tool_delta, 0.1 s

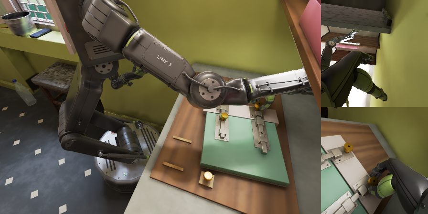R 367 471 464, 0 100 -1, -15 1 99, 22, tips 15 28 124, 24 64 125, 6 65 125, -10 40 65, -22 39 59. L -131 547 919, 47 -73 50, -76 -3 65, 96, tips 15 12 123, 21 -106 124, 4 -106 125, -13 -107 122, -28 -104 102. Base. Camera 1344, -2 72 70, 100 3 0

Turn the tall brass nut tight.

R500501501500501535484t501514496i499493498m500494498r500500498l501500498 L500500500500500500500 B500500500
